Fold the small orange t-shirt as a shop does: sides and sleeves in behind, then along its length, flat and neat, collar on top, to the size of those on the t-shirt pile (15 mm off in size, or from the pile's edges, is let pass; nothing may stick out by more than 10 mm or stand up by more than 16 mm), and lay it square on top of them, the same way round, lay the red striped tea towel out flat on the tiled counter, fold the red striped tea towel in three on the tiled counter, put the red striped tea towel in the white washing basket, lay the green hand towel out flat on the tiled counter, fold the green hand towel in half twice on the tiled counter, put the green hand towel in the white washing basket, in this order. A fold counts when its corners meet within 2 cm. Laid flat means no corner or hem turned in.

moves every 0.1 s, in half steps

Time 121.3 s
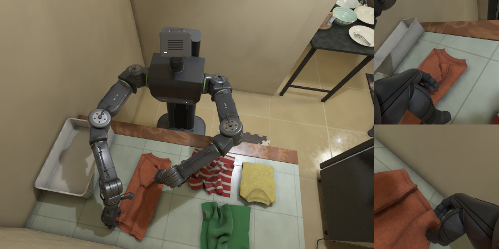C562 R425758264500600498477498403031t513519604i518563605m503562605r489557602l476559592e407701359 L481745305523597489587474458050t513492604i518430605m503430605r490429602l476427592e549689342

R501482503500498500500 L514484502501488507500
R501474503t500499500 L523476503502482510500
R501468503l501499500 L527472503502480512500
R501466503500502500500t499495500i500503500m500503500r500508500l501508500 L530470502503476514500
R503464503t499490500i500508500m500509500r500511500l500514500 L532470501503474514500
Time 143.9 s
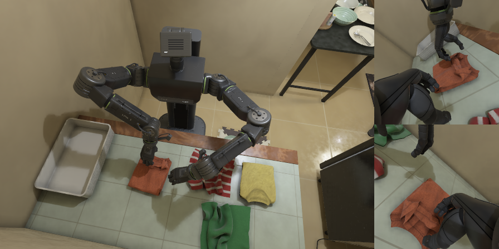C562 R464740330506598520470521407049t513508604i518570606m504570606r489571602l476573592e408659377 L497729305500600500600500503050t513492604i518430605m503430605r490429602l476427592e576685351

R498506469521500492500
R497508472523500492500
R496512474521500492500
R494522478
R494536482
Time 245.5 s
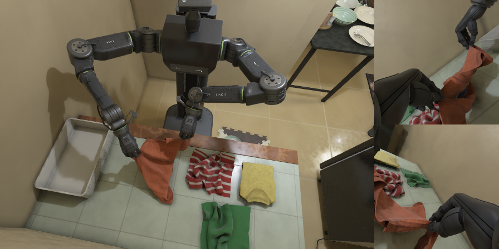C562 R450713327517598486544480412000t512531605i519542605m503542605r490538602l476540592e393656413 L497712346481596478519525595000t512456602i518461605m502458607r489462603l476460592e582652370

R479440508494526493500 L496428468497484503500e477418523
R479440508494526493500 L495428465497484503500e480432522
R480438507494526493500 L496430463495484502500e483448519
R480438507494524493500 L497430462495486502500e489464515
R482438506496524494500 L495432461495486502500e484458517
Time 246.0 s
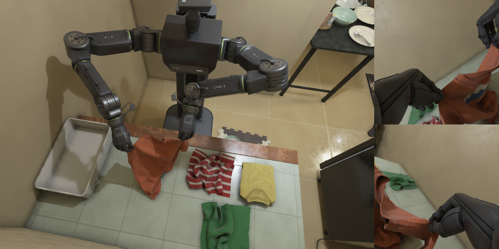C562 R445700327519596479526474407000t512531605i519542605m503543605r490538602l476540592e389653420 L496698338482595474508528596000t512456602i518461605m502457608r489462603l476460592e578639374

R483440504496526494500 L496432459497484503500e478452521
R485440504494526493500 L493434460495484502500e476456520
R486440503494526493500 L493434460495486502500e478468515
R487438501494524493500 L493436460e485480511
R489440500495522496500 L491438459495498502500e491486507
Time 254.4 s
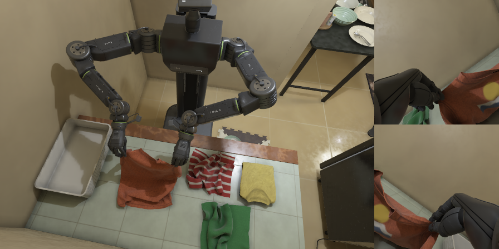C562 R435715326508591459484461409000t512531605i519542606m503543605r490538602l476540592e387665420 L490713316477591465517539590000t512455602i518461604m502457608r489462603l476460592e574656367

R514556565504496502500 L514558565503504497500
R514556563 L514558563
R513554562502496501500 L513556562503504497500
R512552559e492520518 L513554562
R511550557504498500500e490518518 L513552560503502499500
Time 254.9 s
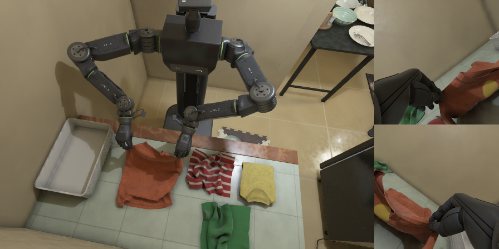C562 R437727339509591461486462409000t512532605i519542606m503543605r490538602l476540592e384671426 L492726329478592467520538591000t512455602i518461604m502457608r489462603l476460592e576662366

R511548555504496500500e495516517 L512550558503502499500
R511546555 L511546555503504499500e499526497
R512542553502496501500 L511544555e493522497
R512540553 L511540555e493524497
R510536552502498501500 L511538555501502498500
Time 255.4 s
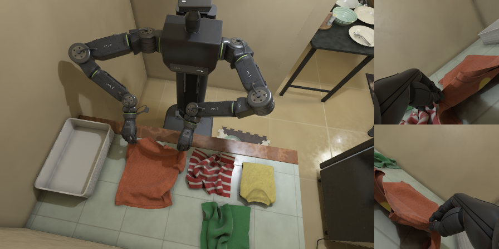C562 R439737350509592463488464408000t512533605i519543606m503542605r490538602l476540592e382675430 L495736341478592468522536591000t512455602i518461604m502457608r489462603l476460592e575668365

R511534550504498502500 L512538553502502496500
R512532549 L510536552
R511530546 L512534549503502499500
R510528543502498501500 L509532545
R508528538 L509530541501502498500e490520498
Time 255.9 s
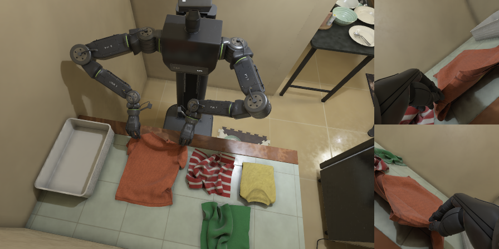C562 R441744360509593464490465407000t512533605i519543606m503542605r490538602l476540592e381679433 L497743352479593470523535591000t512455602i518461604m502457608r489462603l476460592e575675365

R507526534502498501500 L507530535501502498500e470496494
R505526528502498501500 L507528529501502498500e451472492
R505526524 L505526524e434454491
R505524519e501520507 L505524519e421446497
R504524517 L506522516e418450499
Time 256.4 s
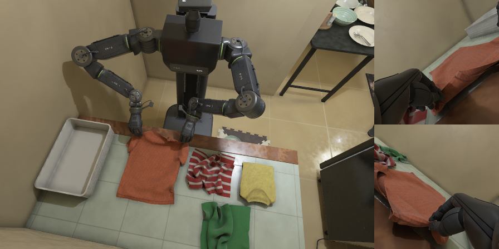C562 R442750365509593465491466406000t512533605i519543606m503542605r490538602l476540592e381682435 L497750358479593470525534591000t512455602i518461604m502458607r489462603l476460592e564670364

R504522515 L507522514e420456503
R503520514 L506520511e430466505
R504518511 L505518509e443480506
R503518508 L504518506e463496504
R503518508 L502516505
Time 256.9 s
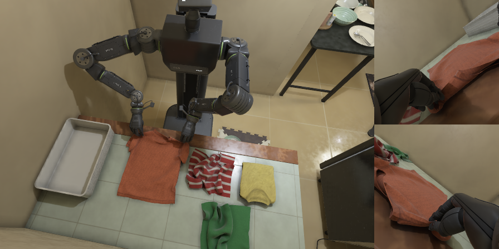C562 R442754368509593465491466406000t512533605i519543606m503542605r490538602l476540592e382685435 L498754360479593470525534591000t512455602i518461604m502458607r489462603l476460592e551664364

L503512503
hold
hold
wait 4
L503500503
hold
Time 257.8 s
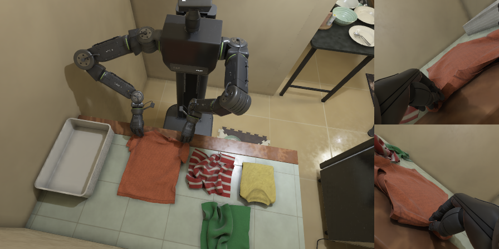C562 R443756368509593465491466406000t512533605i519543606m503542605r490538602l476540592e382685435 L498756360479593470525534591000t512455602i518461604m502457607r489462603l476460592e550665364

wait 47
Rt507541473
Rt505533481i496480489m501493495r499504500l499503500 Lt506476483i498514492m502511492r500496500l499496500
Rt502510495i499499498m501506499r498516502l498514501 Lt502500497i500497499m501496497r499489501l498485502
Rt500488500i499515499m501518500r499521500l499519501 Lt501523502i500482501m500485498r500480501l499481501
Rt500482500i499518500m501515500r500515500l500518500 Lt502529503m501485499r499481500l501482499
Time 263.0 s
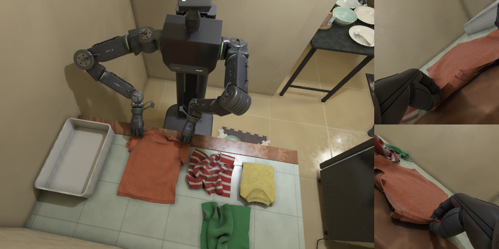C562 R443756368509593465491466406010t512530604i518551605m503554605r488555603l475556593e382685435 L498756360479593470525534591001t511463602i518452605m502448605r489447603l475445593e550666364

Rt500480501i499517499m500513500r502508499l502511499 Lt502534504i501483501m502483499r501488499
Rt500491500i499507500m500505500r501505499 Lt501515501i499491500m502492500r501494499l502494499
Lt500503500m501497500
Rt500501500i500499500
Rr500501500
hold
Lm500501500
hold
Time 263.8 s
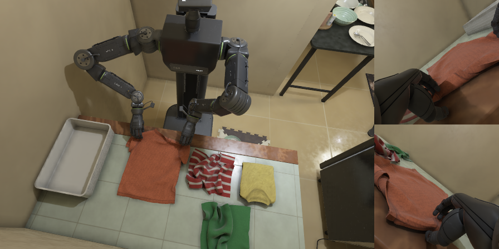C562 R443756368509593465491466406032t512517604i518562605m503562605r490562602l476563592e382685435 L498756360479593470525534591032t513484604i517439605m504438605r490438602l477436592e550666364

hold
R504498511 L504498506503506499500
R506498518 L505498513505512498500e525498498
R506498527 L506498516507516499500e534498497
R507498529 L506496516508518497500e540498498
R508498527 L507496514510520498500e544496499
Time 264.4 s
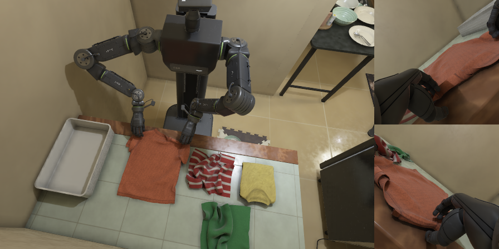C562 R443756372509593465491466406032t512517604i518562605m503562605r490562602l476563592e381686436 L499756362478594475532531590032t513484604i517439605m504438605r490438602l477436592e554665364

R505496524502500501500 L507492514511522496500e555492499
R506484518513500501500 L509480515512522492500e558480503
R504466511525498502500 L512466514514522488500e562466507
R504446506534498502500 L512446512516520487500e564450514
R503430503536496502500 L514434508516520487500e575440519
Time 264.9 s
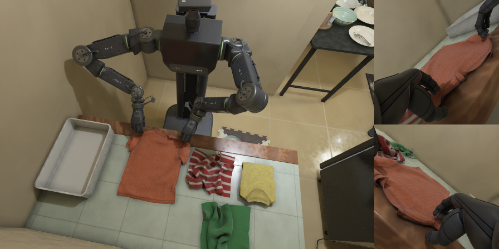C562 R444752375508597476492477403032t512517604i518562605m503562605r490562602l476563592e380682439 L500751365482598487547520586032t513484604i517439605m504438605r490438602l477436592e566660365

R500426500532492503500 L514430502514524487500e570436525
R494428493524488504500 L516434494512530488500e570436530
R478432480517484505500 L520438485509532489500e564436534
R464436467514482504500 L525444476508534491500e558438538
R452440455509482504500 L529448469507534490500e548438540
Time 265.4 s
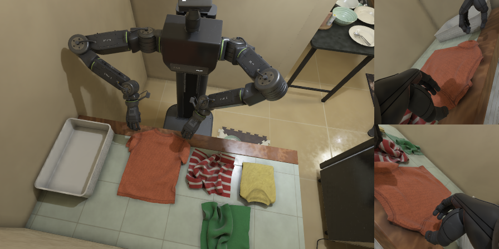C562 R441739374507600493499493400032t512517604i518562605m503562605r490562602l476563592e379674443 L504739364489599498563508577032t513484604i517439605m504438605r490438602l477436592e580646371

R446442449507482503500 L530452465507532490500e533438540
R443446445506484502500 L529456462506528492500e517440538
R446452449506486502500 L527462463505524493500e504444532
R463468465 L517474475502516496500
L510486487501508498500
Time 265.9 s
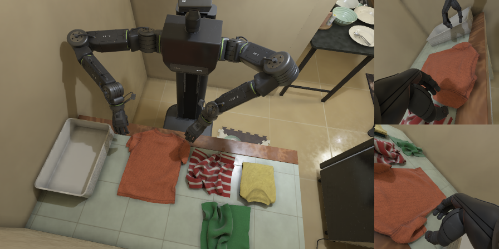C562 R429727362505600500512499401032t512517604i518562605m503562605r490562602l476563592e379670445 L510729356496600504579501561032t513484604i517439605m504438605r490438602l477436592e584635378

R495494496
R500498500
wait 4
L502498501
hold
hold
hold
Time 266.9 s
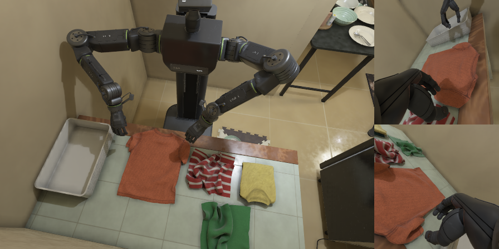C562 R428726361505600500512499401032t512517604i518562605m503562605r490562602l476563592e379670445 L510729356497600504580500560032t513484604i517439605m504438605r490438602l477436592e584634379

B503499500
B513497499
B527495499
B537493499
B543492499
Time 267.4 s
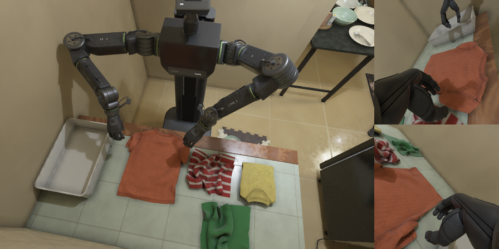C562 R425726353505600499512499401032t512517604i518562605m503562605r490562602l476563592e375670435 L507728347497600504580501560032t513484604i517439605m504438605r490438602l477436592e580634369

B543492498
B537493498
B526495499
B513497500
hold
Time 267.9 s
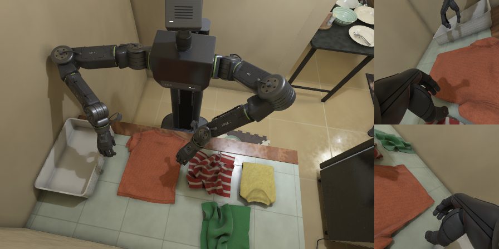C562 R418727335505600500511500401032t512517604i518562605m503562605r490562602l476563592e370670420 L500729329497600504580500559032t513484604i517439605m504438605r490438602l477436592e575634353

hold
hold
hold
hold
hold
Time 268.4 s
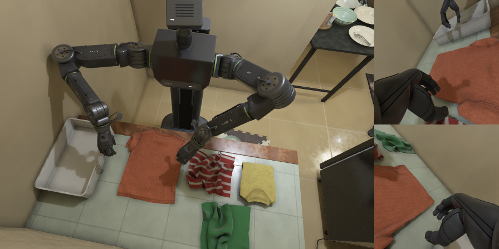C562 R418727336505600500511499401032t512517604i518562605m503562605r490562602l476563592e370670420 L501729330497600504580500559032t513484604i517439605m504438605r490438602l477436592e574634353

hold
hold
hold
hold
R505500489500492500500 L498500484500506500500e497504497
